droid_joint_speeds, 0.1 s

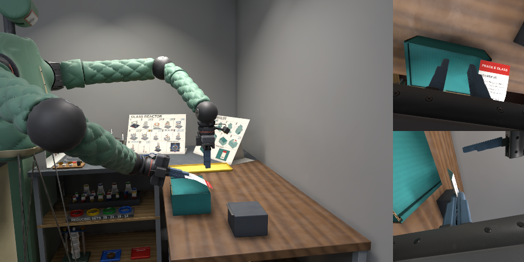R joints 76 43 -115 123 -19 -76 19, 728 -107 158, 96 13 -26, 26 4 96, 0. L joints 96 22 -115 91 95 -67 74, 810 -2 173, 0 0 -100, 12 -99 0, 35. Torso joints 765. Base. Camera 790 -1261 503, -2 99 -15, 100 1 -2

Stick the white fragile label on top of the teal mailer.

[-0.15, -0.39, 0.07, -0.06, 0.04, -0.35, -0.06, 1.00, -0.01, -0.01, 0.00, 0.00, -0.01, 0.01, 0.01, 0.68, 0.009, 0.000, 0.000, 0.00]
